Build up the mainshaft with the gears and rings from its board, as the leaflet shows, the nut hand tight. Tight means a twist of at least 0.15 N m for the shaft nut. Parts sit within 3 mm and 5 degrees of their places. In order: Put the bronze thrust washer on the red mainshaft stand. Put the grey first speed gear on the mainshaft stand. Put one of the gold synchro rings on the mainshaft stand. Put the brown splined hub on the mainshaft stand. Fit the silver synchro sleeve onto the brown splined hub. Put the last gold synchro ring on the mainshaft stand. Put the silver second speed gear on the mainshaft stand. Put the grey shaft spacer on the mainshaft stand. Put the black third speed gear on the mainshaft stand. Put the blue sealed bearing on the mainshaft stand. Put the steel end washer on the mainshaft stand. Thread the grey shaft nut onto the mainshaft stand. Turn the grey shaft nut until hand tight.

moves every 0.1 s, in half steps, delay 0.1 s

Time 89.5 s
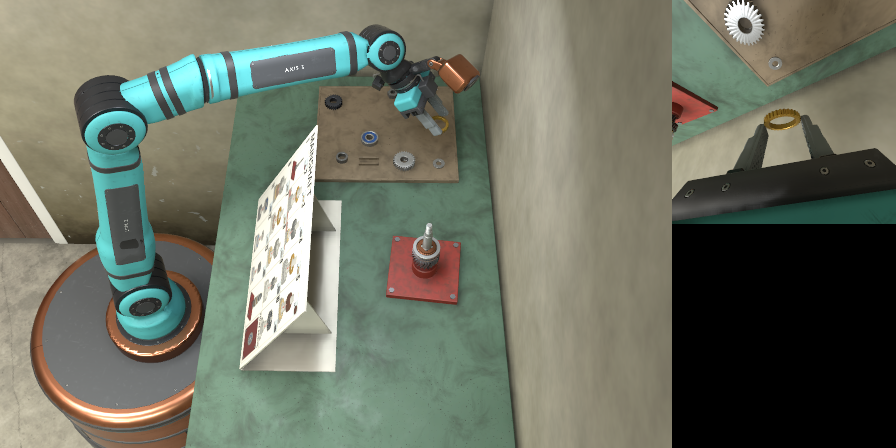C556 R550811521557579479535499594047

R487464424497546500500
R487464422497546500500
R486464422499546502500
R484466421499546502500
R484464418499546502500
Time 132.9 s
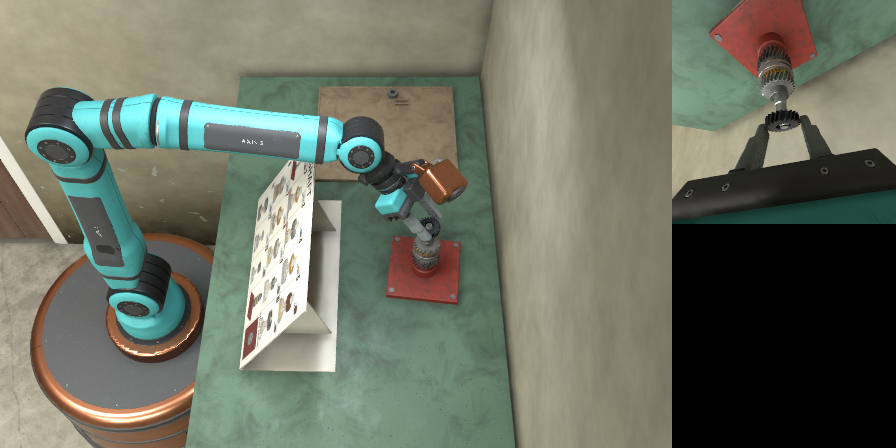C556 R540807450559575470545500589045

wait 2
R497498500
R497500500
R497504500
R499508501
R499510501
R497510500
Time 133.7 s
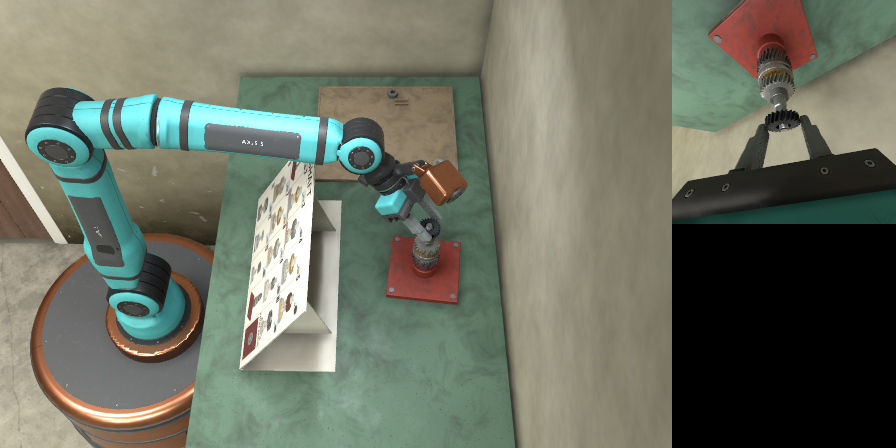C556 R540808451559575470545500589045

R497510500
R497510500
R497512500
R497510500
R499510499
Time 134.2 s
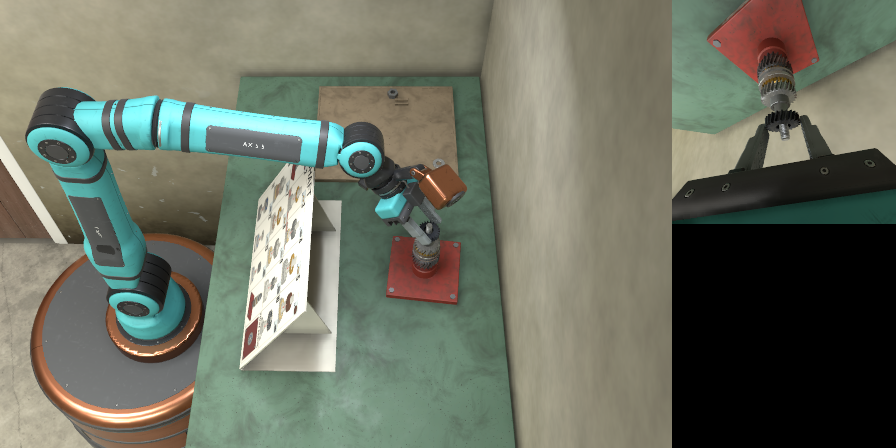C556 R540811451559575470545500589045

R500508500
R499510501
R499514499
R497510500
R497508500
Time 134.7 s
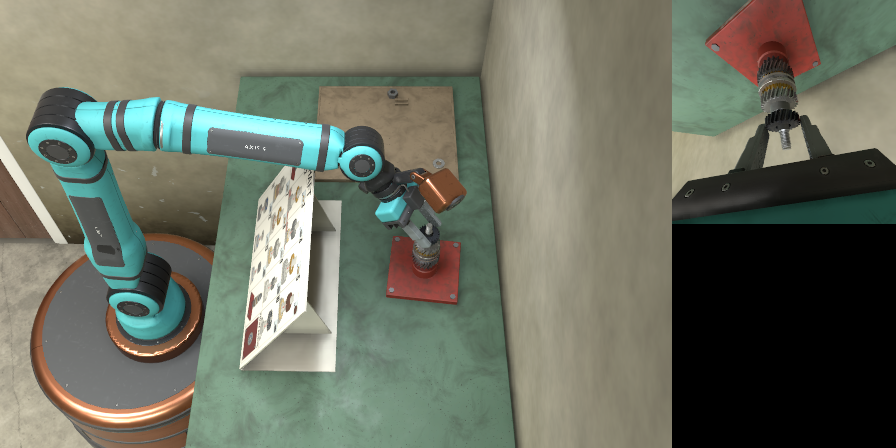C556 R540814451559575470545500589045

hold
hold
hold
R499500499500500500514
hold
hold
